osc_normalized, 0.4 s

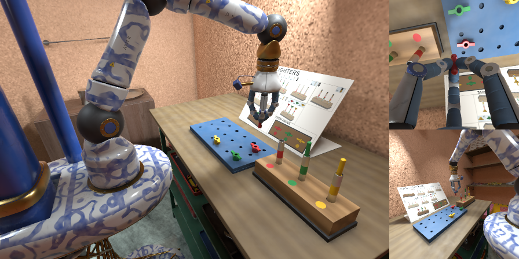R 521 -69 180, -1 2 -100, 64 77 1, 5, tips 0 -11 146, 10 5 146, -8 4 145. Base. Camera 102 -544 456, 33 83 -45, 92 -40 -6

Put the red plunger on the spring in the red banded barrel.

[0.019, -0.457, 0.126, 0.000, 0.000, 0.000, 1.00, 0.000, 0.000, 0.000, 0.000, 0.000, 0.000, 0.000, 0.000, 0.000, 0.000, 0.000, 0.000]
